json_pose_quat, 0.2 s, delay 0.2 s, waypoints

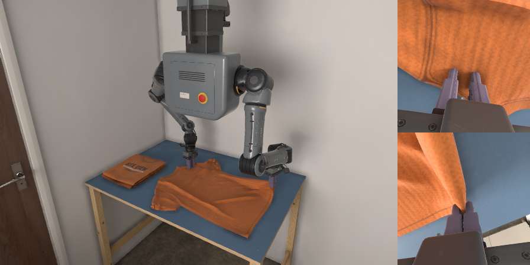R 272 -277 74, 0 0 -100, 95 -31 0, 7. L 289 292 14, 0 0 -100, -99 16 0, 20. Base. Camera -1010 -651 892, 77 52 -37, 55 -83 -1
{"right": {"position": [0.272, -0.277, 0.074], "rotation": [0.001, -0.808, -0.589, -0.001], "gripper": 0.007}, "left": {"position": [0.289, 0.292, 0.014], "rotation": [0.001, 0.648, -0.762, -0.001], "gripper": 0.020}, "base": [0.000, 0.000, 0.000]}

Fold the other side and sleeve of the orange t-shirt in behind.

{"right": {"position": [0.307, -0.286, 0.065], "rotation": [0.001, -0.790, -0.614, 0.003], "gripper": 0.008}, "left": {"position": [0.289, 0.292, 0.011], "rotation": [0.001, 0.654, -0.757, -0.001]}, "base": [-0.001, 0.000, 0.000]}
